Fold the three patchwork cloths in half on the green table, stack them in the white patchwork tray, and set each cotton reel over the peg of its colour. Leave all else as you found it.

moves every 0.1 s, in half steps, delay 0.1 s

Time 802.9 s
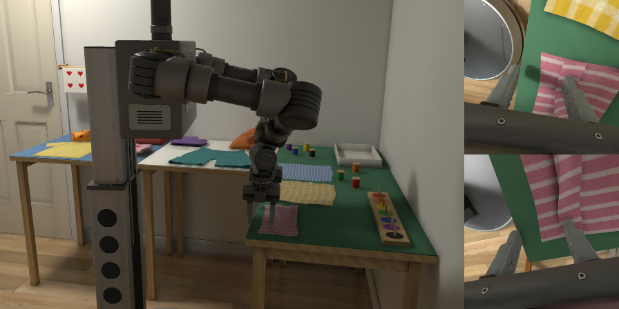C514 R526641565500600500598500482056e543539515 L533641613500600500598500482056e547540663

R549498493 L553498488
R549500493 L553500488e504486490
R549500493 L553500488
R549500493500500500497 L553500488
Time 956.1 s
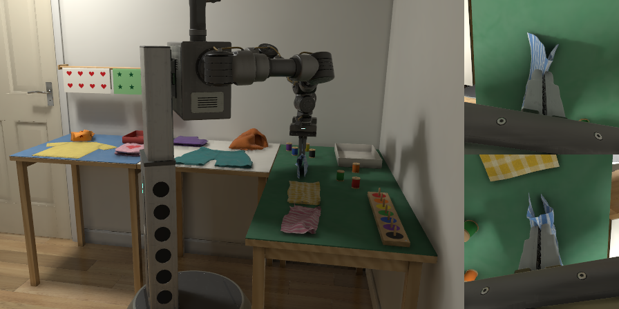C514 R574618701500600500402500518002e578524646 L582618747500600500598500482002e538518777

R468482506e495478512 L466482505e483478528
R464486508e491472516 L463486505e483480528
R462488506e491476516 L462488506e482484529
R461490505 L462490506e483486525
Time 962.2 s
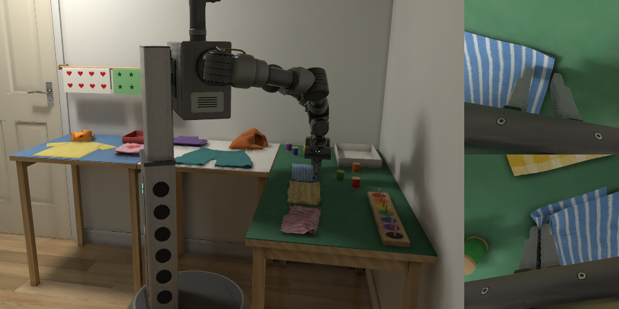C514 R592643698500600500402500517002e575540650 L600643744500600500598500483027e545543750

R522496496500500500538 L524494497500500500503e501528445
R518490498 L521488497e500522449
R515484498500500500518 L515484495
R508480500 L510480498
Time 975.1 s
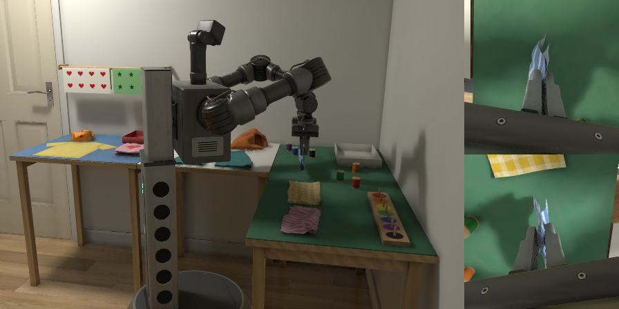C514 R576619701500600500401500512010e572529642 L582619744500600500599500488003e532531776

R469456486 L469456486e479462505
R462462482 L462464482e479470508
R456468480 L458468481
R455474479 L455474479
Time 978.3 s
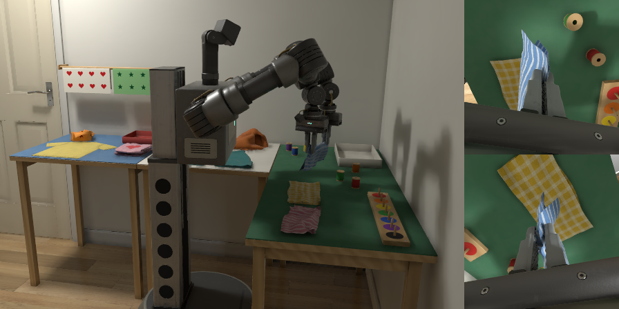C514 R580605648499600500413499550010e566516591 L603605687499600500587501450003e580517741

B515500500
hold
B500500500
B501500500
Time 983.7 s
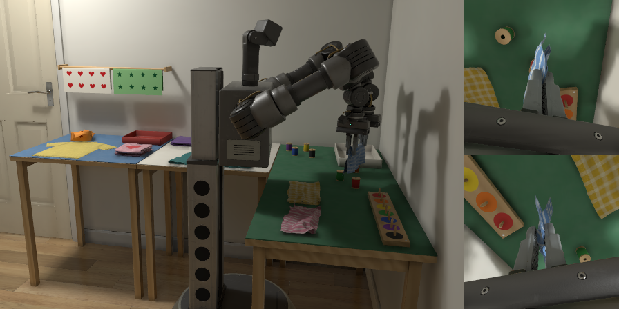C514 R612605645500600500413500550010e596516588 L634605683500600500587500450003e610516738

B500500511
B500500525
R500500503 L500500503 B500500540
L499500504 B500500553
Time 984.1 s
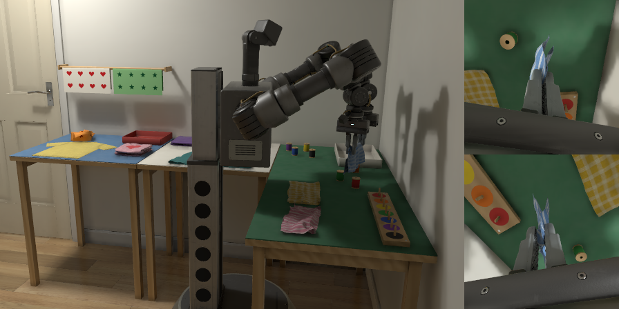C514 R613605651500600500410500544010e600516594 L633605691500600500590500456003e605516744

L498500506 B500500563
B500500571
R499498501 L499498501 B500500575
B500500576
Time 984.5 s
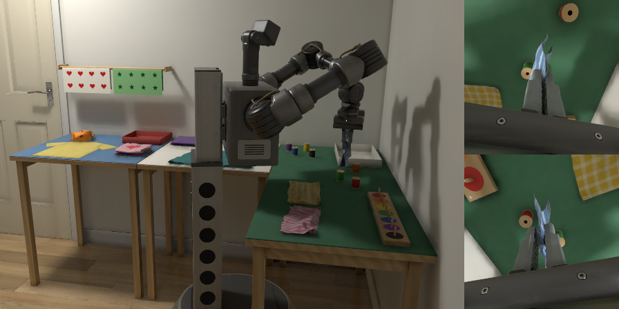C514 R613605674500600500403500526010e612516615 L624605717500600500597500474003e586516763

B500500576
B500500573
B500500567
B500500558
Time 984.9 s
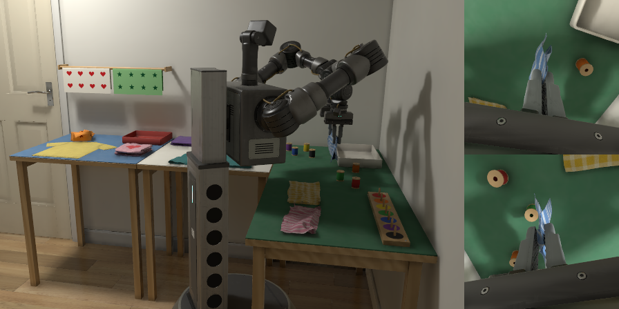C514 R608605694500600500400500507010e618516633 L611605738500600500600500493003e568516775

B500500547
R500500497 L501500499 B500500533
L503500497 B500500518
hold
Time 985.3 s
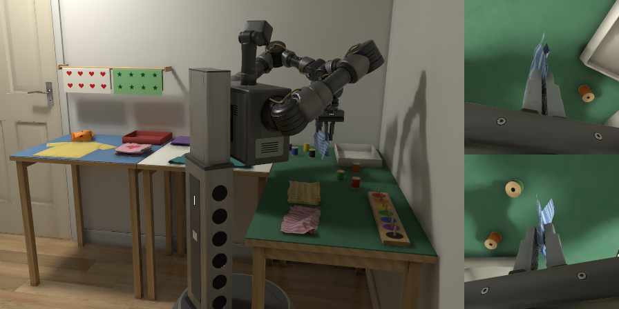C514 R603605707500600500400500494010e621516650 L600605751500600500600500506003e550517783

R503500497 L502500494
hold
hold
hold
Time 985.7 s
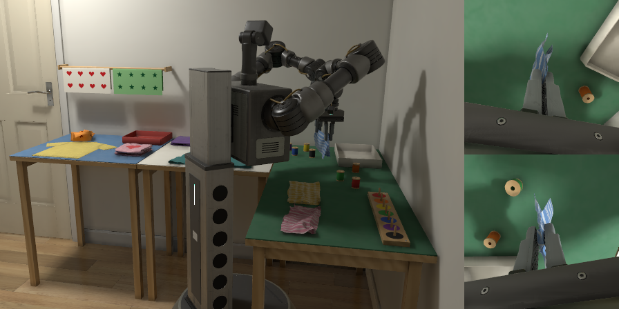C514 R603605707500600500400500494010e621516650 L601605751500600500600500506003e551517783

hold
hold
hold
hold
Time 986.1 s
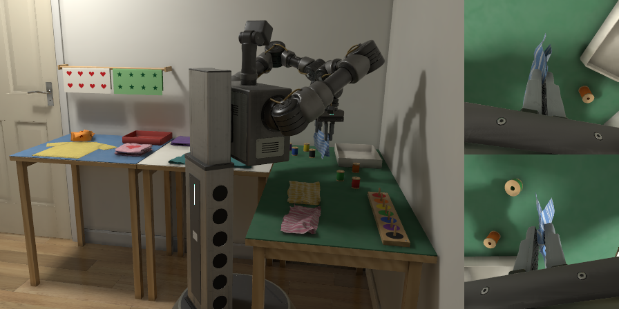C514 R603605707500600500400500494010e621516650 L601605751500600500600500506003e551517783

hold
hold
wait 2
R509500508501502499500 L512500508503500497500
R521500519505502497500 L525500517502502494500
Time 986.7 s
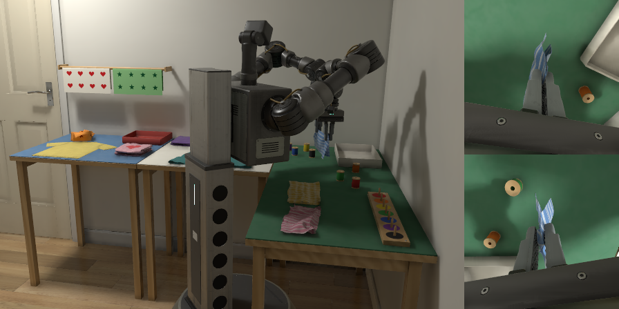C514 R603605707500600500400500494010e621516650 L601605751500600500600500506003e551517783

R536502529508504494500 L541502529504504490500
R543502536511504491500 L553502537505506488500
R548502540511506491500 L558502541506506487500
R546502541512506489500 L556502542508504485500
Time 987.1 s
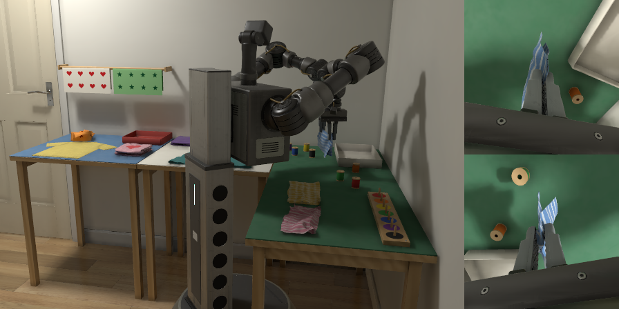C514 R609605711503600504400503497010e621517651 L607605755505600502600495503003e552518783

R549502541514506491500 L556500542506504484500
R548502543514504491500 L558500541506504484500
R549502541512504492500e498506511 L558500541508506485500e511506494
R548502540511504491500 L558502541508506485500e512506492
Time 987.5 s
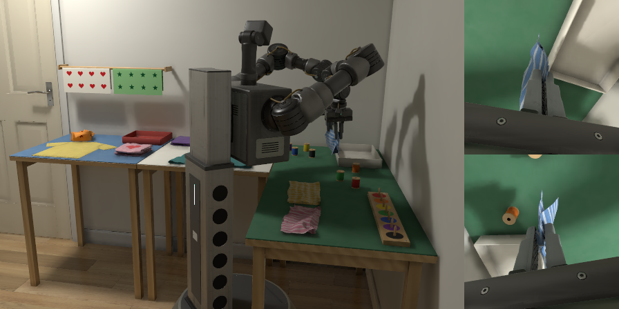C514 R619605720510599513400510501010e621519653 L620605764515599506599485499003e554520782

R549500541512506489500 L558500541508506485500
R549500541512506489500 L558502541506504484500
R549502544514506491500 L558502541506506484500
R552504544514506491500 L558504541508506485500
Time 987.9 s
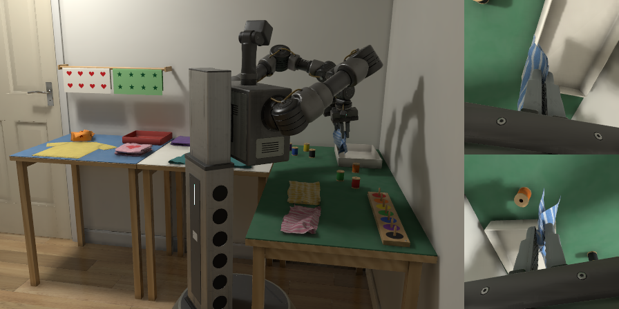C514 R629606728517597519401516506010e621521656 L631606771525596509597476495003e556522781

R554504545515506489500 L559504539508506485500
R556504545513506488500 L559504539506506484500
R555508544515506489500 L559506539506504484500
R554510545515506489500 L558508541509504484500
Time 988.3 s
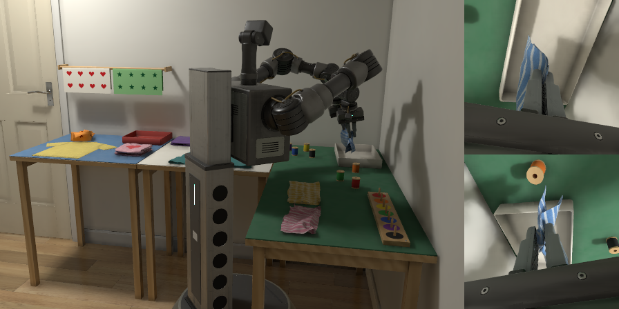C514 R639607736524593527403522511010e622526659 L642607779534593512594467489003e559527781

R552512544516504488500e502522513 L557510538509504484500
R553510542516504488500 L557510538509504484500
R553510542516504488500 L559510536507502483500
R552514541518504489500 L557512538509502481500
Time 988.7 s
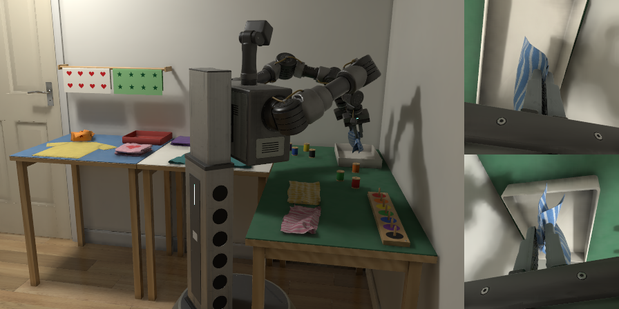C514 R650609745532588535405527517010e622531662 L653609786543589516590459485003e563533779

R550514540518502489500 L557514538509504481500
R547514537515502489500 L557514538510504482500
R547512537515504489500 L559514536510504482500
R547514537515504489500 L557514535510504482500
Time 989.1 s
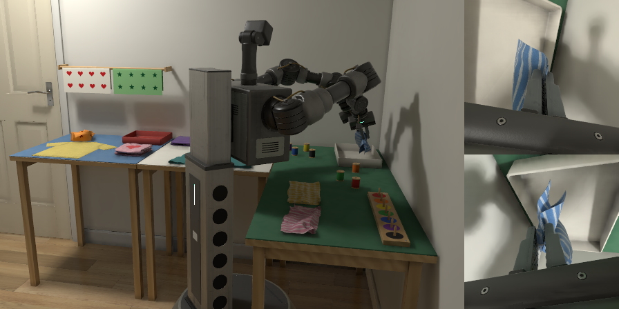C514 R658611751537583542407531521010e623536663 L663611793552583519585451481003e566538779

R549514535515504489500e499534516 L556514536509504481500e521558492
R546512536515502489500e497532516 L556514536507502483500e522562487
R537510530512502492500 L546512530508502485500
R527506521511502494500 L532506521506502490500
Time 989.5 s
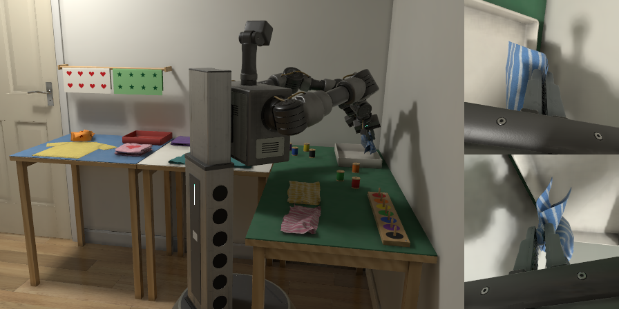C514 R668614759545575549410536527010e623544667 L675614800562575523578442476003e571551775

R513502509 L518502510
hold
R500498500
hold
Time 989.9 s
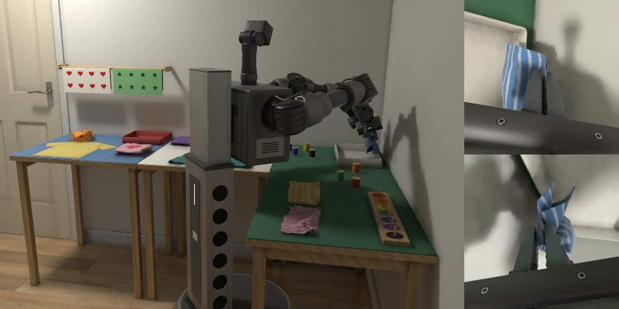C514 R671615761546572552411537529010e623546668 L679615802565572524576440474003e573553773

hold
hold
hold
hold
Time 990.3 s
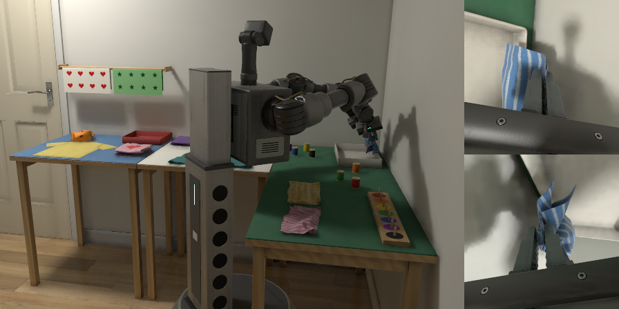C514 R671615761546572552411537529010e623546668 L678615802565572524576440474003e572553773

hold
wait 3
R489498501497500503500 L489500501500500503500
R477500501496498507500 L476500503499500507500
R462500504494498510500 L461500505497498513500
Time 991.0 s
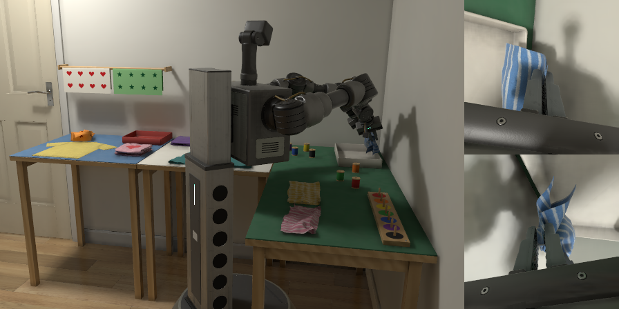C514 R670615761546573551411536528010e622546668 L677615802564573524577441474003e571552775

R452500503494498513500 L452500506497498519500
R446500503492498515500 L449500506498498520500
R445502502491498516500 L447502506498498520500
R445502505491496519500 L447502506498498520500
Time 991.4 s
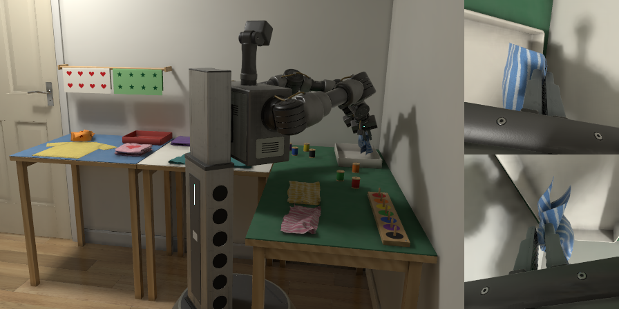C514 R661615762538579549408529526010e621544670 L669615803555580523583449476003e569547777

R445502505493496517500 L445502507497498521500
R446502503493496517500 L445502507497498521500e493490507
R446502503491498516500 L446500503496498520500
R446500503491498516500e480488517 L446502503497498519500
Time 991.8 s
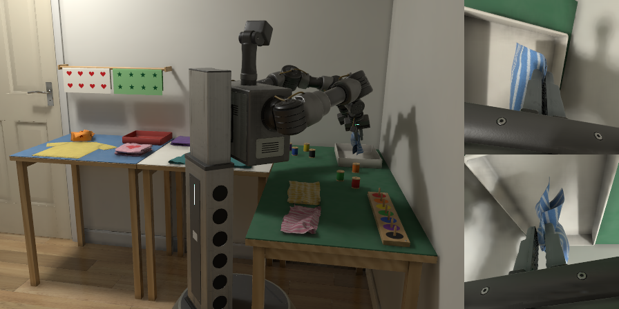C514 R652615762529584546405521523010e619543672 L660615805545586523589459478003e567545779

R446500503491498516500 L447500506498498520500
R445500502491496516500 L445502507497498521500
R448500502492498515500 L448498504497498521500
R458500502494498513500 L456500504498498517500
